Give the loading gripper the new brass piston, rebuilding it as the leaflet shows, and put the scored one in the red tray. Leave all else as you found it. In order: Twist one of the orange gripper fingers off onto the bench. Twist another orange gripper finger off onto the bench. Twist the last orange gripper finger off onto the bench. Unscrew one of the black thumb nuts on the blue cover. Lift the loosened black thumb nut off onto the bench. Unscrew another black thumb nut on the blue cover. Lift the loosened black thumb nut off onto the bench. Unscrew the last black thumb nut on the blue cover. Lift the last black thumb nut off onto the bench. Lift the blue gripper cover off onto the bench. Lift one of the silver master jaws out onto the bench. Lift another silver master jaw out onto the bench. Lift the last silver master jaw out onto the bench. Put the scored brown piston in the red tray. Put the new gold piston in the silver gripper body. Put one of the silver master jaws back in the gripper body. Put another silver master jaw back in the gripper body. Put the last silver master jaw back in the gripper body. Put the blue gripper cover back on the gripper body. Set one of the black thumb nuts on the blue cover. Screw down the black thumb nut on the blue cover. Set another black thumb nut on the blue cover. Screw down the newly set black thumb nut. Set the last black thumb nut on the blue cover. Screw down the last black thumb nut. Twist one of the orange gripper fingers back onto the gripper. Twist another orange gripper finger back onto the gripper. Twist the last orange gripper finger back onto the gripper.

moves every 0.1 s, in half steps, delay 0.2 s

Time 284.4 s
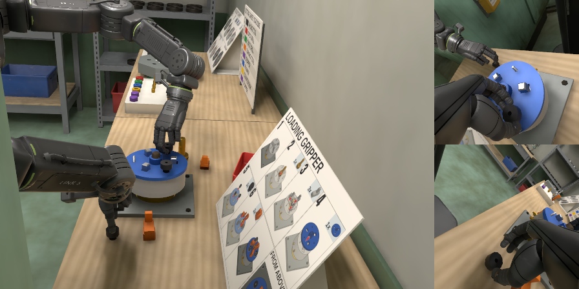C525 R452635432506600503475499597033t512517604i520562605m505563605r492534555l482533550e418556357 L475616488506598517535482592026t513480604i520441605m505442605r492467556l482467550e430552551

L500498500497356499500t502490497i499506499m500505498l501500498
L500498500497356499500t502489497i499507499m499507498r500500498e496448497
L498498501496354497500t503488497i499507499r500500498l500500498
L499498503498352496500t503487497r500500498l500500498
L499496503498350496500r499500498
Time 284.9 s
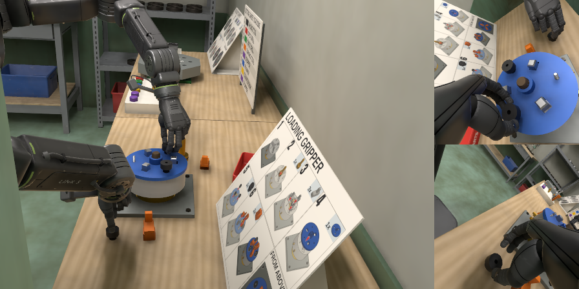C525 R452635433506600503475499597033t512517604i520562605m505563605r492534555l482533550e418556357 L475616488487598514431481570022t512477604i520442605m505443605r492466552l483467547e426539557

L499498503500350496500e526498446
L499498503501350497500i499507498r500500498l500499498e530490428
L499498503501404497500t501494498i499504499m500503499r500500499l500500499e521474437
L500498500501498497500t500499500i500499500m500499500r500500501l500500501
L500498500502584499500t500501500l500500501e486482525
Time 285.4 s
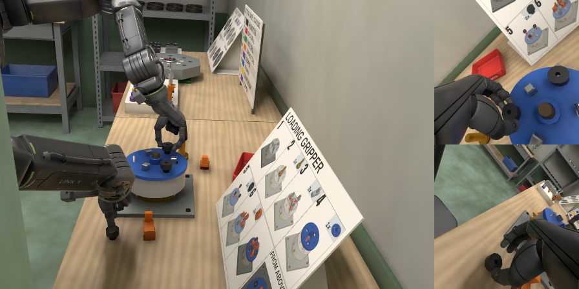C525 R452635433506600503475499597033t512517604i520562605m505563605r492534555l482533550e418556357 L474616488482598496404482480021t512477604i520442605m505443605r492467550l482467545e430538549

L497498499502632499500t501501500i500497500m500498500r500500501l500500501
L497498499500644500500t500501500i500497500m500498500
L497498499500642500500i500498500e484508538
L497498499498638501500i500501500
L497498499497636499500i500501500
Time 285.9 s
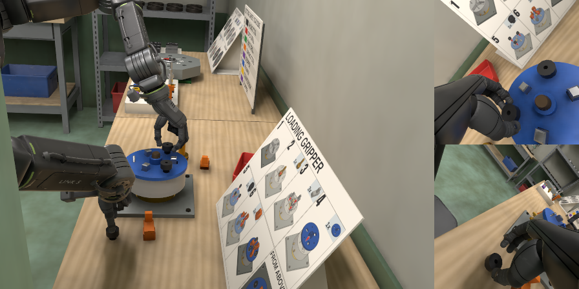C525 R452635433506600503475499597033t512517604i520562605m505563605r492534555l482533550e418556357 L474616488483598505404482523026t512479604i520440605m504441605r492467550l482467545e428534552

L497498499497636499500t500502500r500500502l500500501
L496498500497640499500m501500500l501501502
L494498501498646501500t500497500i500502500m501503500r500499505l500501505e518570475
L493498499496648502500i500504500m501504500l500500504
L495498498496628502500i500501500m501500500
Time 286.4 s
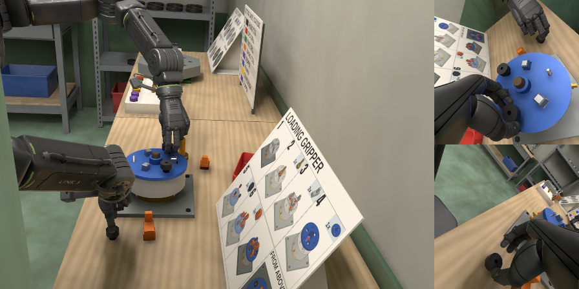C525 R452635433506600503475499597033t512517604i520562605m505563605r492534555l482533550e418556357 L475615488495598519470481594028t512481604i520440605m505440605r492467552l482467546e427543557

L495500498498542501500t501497499m500501499e509514479
L498500501500448500500t501491498i499502500m500503499r500500498l500500498
Re505502504 L501498502502380499500t501485496i499505499m499506498l501500498e479458542
L501498502499358498500
L500496500499356498500t502486496i499507498m500507498r500500498l501499498e483424520
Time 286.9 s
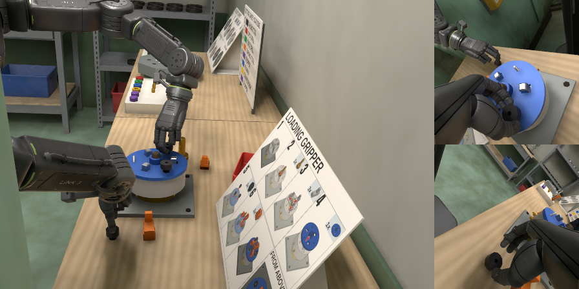C525 R452635433506600503475499597033t512517604i520562605m505563605r492534555l482533550e418556357 L475616488503598518519481596023t512478604i520442605m506442605r492466554l482467549e428549554

L500498500496360497500i499508498r500500498
L500498500497364499500m500507498r500500498l500500498e497444490
L499498503497366499500r500500498l500500498
L499498503499362498500
L500496504499356498500t503487496r500500498l500500498
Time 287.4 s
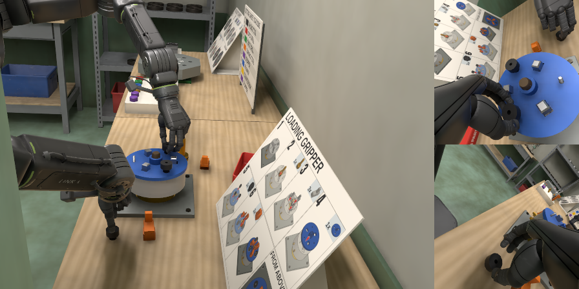C525 R452635433506600503475499597033t512517604i520562605m505563605r492534555l482533550e419556357 L474616488486598513426481564021t512477604i520443605m505443605r492466552l483466546e427535555

L499496503501352497500e525500444
L499498503501352497500r500500498l500499498e528496429
L499498503503384496500
hold
L497496504502474499500t503485496i499505499r499499499l500499499
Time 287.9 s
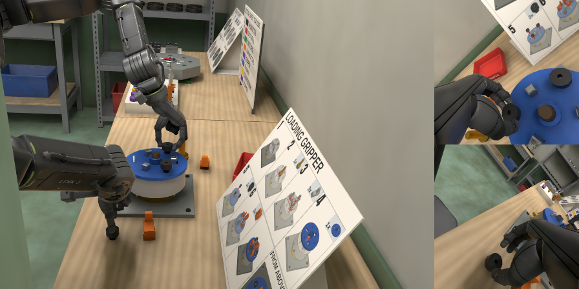C525 R452635433506600503475499597033t512517604i520562605m505563605r492534555l482533550e419556357 L475616488483598494408482466021t512477604i520443605m505444604r492466549l482466544e431534544

hold
hold
L500498500501548502500t503487497m500505499r500499499e492496520
L500498500501598502500t501494499i500502500m500502500
L499498498501636502500t499500500i501500500m500499500r500501500e476494558
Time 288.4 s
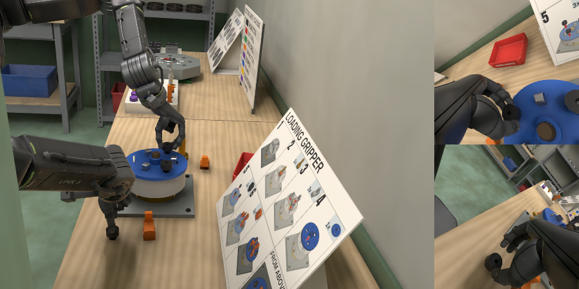C525 R452635433506600503475499597033t512517604i520562605m505563605r492534555l482533550e419556357 L474615488486599491415483450022t512477604i520443605m505444605r491465548l482465543e431534543

L497498499500646500500t499501500i500499500r500501501
L496498497498646501500t499502500i500498500m500498500
L496498497498642501500m500498500
L496498497497638499500i500499500
L496498497497636499500e497566524
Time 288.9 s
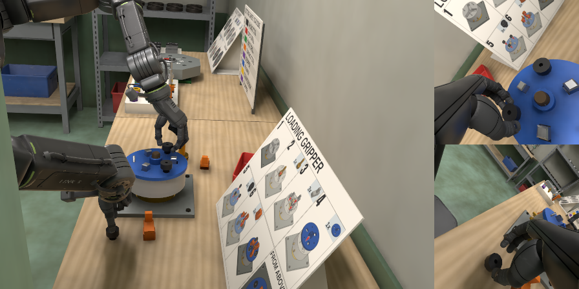C525 R452635433506600503475499597033t512517604i520562605m505563605r492534555l482533550e419556357 L474616488483598507407482533025t512479604i520441605m505442605r492466548l482465543e428534553

L496498500497638499500
L496500500498642501500t501499500i500501500r500500503l500501503
L494500501497646504500t501498500i500503500m500502500r500501508l501503508
L493500499497648504500t501495499r500500506l501502507
L493498499496588502500t501490498i499505499m500504499r500500502l500501502e521524458
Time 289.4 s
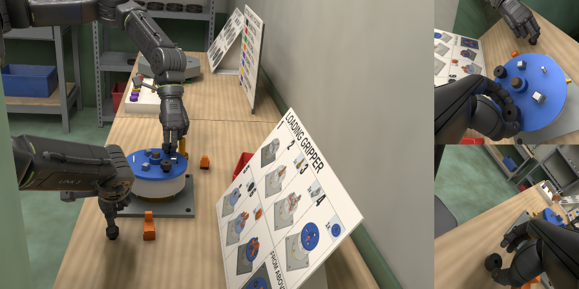C525 R452635433506600503475499597033t512517604i520562605m505563605r492534555l482533550e418556357 L475615489499598519491481598027t512480604i520440605m505440605r492466549l482465544e428549555

L497498499499492498500t501485496i499507498m500506498r500500497l500500498
L500498500502408499500r500500498
L501498502501366497500t500485496m500506499r500500498l501499498e477456546
L501496502499356498500i499506499m500506498r500500498l501499498
L501496502496356497500
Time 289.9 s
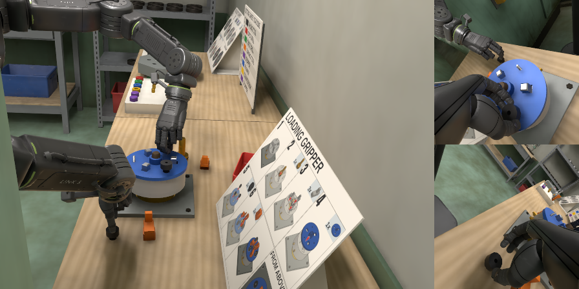C525 R452635433506600503475499597033t512517604i520562605m505563605r492534555l482533550e419556357 L475616488501598519508481598022t513477604i520443605m505442605r492466552l482467547e428549555

L501498502497356499500r500500498l500500498e494446501
L501498502497354499500
L502498504497352499500r500499498l500500498
L500498504498350496500
L500498504498350496500e526498446
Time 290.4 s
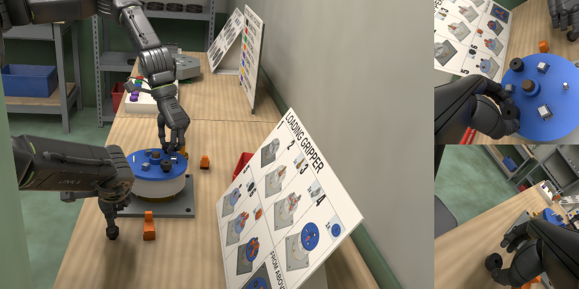C525 R452635433506600503475499597033t512517604i520562605m505563605r492534555l482533550e419556357 L474616488486598512424481562022t513477604i520443605m505442605r492466550l482466545e426539557

L498498505501350497500e530488428
Lt500493498i499503499m500503499e521472437
L499498503502490499500t500499500i500499500m500499500
L500498500502572499500t500501500e489486522
L498498501500618500500t501501500i500498500m500498500
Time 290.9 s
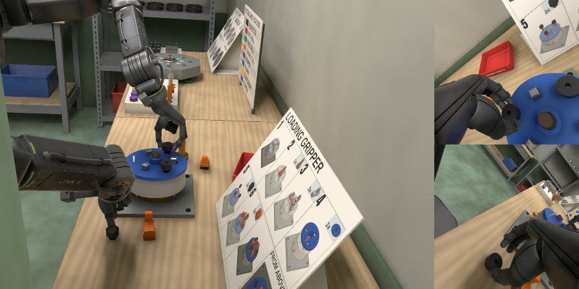C525 R452635432506600503475499597033t512517604i520562605m505563605r492534555l482533550e419556357 L474615488484598494408483464022t513477604i520443605m505442605r492465548l482466543e431536546

L496498502500632500500t500501500i500497500m500497500e478496548
L497498499498636501500m500498500
L496498497498634501500m500501500
L498498496498634501500m500501500
L497498499497634499500t500497500i500505500m500504500r500501507l500501507
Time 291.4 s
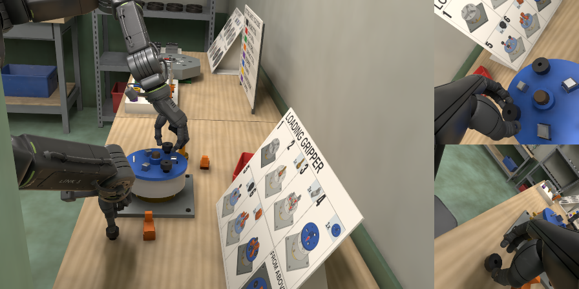C525 R452635433506600503475499597033t512517604i520562605m505563605r492534555l482533550e419556357 L474615489483598507408482534028t513480605i520440605m505439605r492465548l482466543e427534553

L497496499497636499500m500504500
L497496499496588500500i500505500m500504500
L497498499496502500500t500495499i499501500m500501500e500500500
L498498501497422499500t500489497i499504499m500503499r500499498l500499498e497450495
L498498501499382498500t500484495i499506498m500505498r500500497l501500498
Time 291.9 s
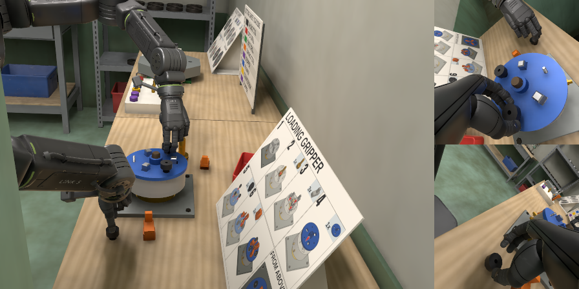C525 R452635433506600503475499597033t512517604i520562605m505563605r492534555l482533550e418556357 L475615488496598518474481595024t513479605i521442606m505442605r492466555l482468550e427544557

L499498503499370498500t502486496
L501498502499368498500t503485496i499508498m500507498r500500498l501500498
L501498502499366498500r500500498e514474461
L499496503499364498500i498508498r500500498l500500498
L499496503499364498500r500500498l500500498e523498445
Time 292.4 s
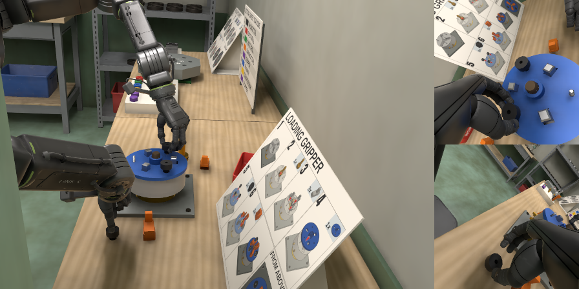C525 R452635433506600503475499597033t512517604i520562605m505563605r492534555l482533550e419556357 L474615489484598509412481544021t512477604i521442605m505443605r492466552l483467547e427532552

L499498503501366497500
L499498503501390497500r500500498l500500498
L499498503502432499500
L499496503502470499500
Lt504484495r500499499l500499499
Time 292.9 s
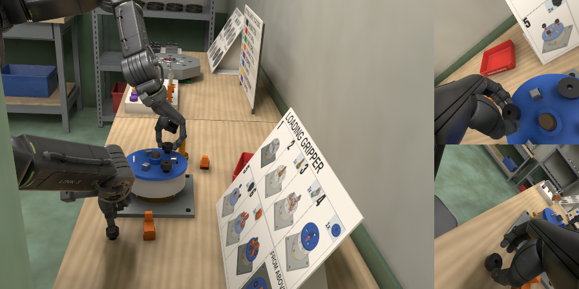C525 R452635433506600503475499597033t512517604i520562605m505563605r492534555l482533550e419556357 L474615488484598493410482461021t512477604i520443605m505443605r492466550l482467545e431532543

hold
hold
L500498500501548497500t502492498i499503499m500503499e491490518
L499498498502596495500t499500500i500501500m500500501r500501500l500501500
L497498499501632493500t499501500i500499500m500499500e475492560
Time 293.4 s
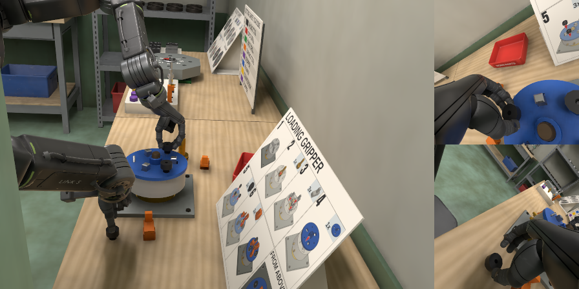C525 R452635433506600503475499597033t512517604i520562605m505563605r492534555l482533550e419556357 L475615488486599492415483450021t512477604i520443605m505444605r492466548l482466543e431533542

L496500500500640491500t499501500i500498500m500498500e472508571
L496500500498640492500t500501500i500497500m500497499e473518569
L496500500495638491500t500502500i500497500m500497500
L496500500494628492500i500497500
L497500499491618491500t500503500i500499500r500500501l500500501e487566543
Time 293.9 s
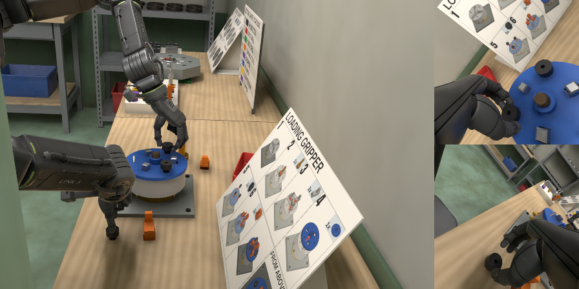C525 R452635433506600503475499597033t512517604i520562605m505563605r492534555l482533550e419556357 L474616488488599504405487530026t512480605i520441605m505441605r492467548l482467544e427532553

L500498500492614493500r500500502l500500502e487622548
L500500504491622496500t500501500r499499504l501501503
L497500508488632499500t500494500i500503500m500504500r499500507l501500506
L497500506488640502500i500505500m500505500
L496498500486626503500m500505500
